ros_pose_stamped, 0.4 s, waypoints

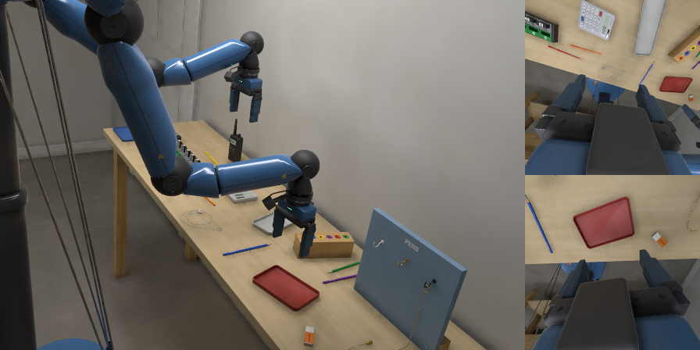R 473 -431 180, 0 0 -100, 0 -100 0, 94. L 639 13 364, 0 0 -100, 0 -100 0, 94. Base. Camera -396 -1205 912, 62 66 -43, 76 -64 12
right_pose: {position: {x: 0.4728, y: -0.4311, z: 0.1803}, orientation: {x: -1.000, y: 0.000, z: 0.001, w: 0.000}}
right_gripper: {position: 0.0940}
left_pose: {position: {x: 0.6392, y: 0.0132, z: 0.3642}, orientation: {x: -1.000, y: 0.000, z: 0.001, w: 0.000}}
left_gripper: {position: 0.0940}
base: {forward: 0.0000, left: 0.0000, turn_left: 0.000}

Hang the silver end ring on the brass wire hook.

right_pose: {position: {x: 0.4712, y: -0.4305, z: 0.1817}, orientation: {x: -1.000, y: 0.000, z: 0.000, w: 0.000}}
left_pose: {position: {x: 0.6374, y: 0.0139, z: 0.3652}, orientation: {x: -1.000, y: 0.000, z: 0.000, w: 0.000}}
base: {forward: 0.0330, left: -0.0211, turn_left: 0.079}
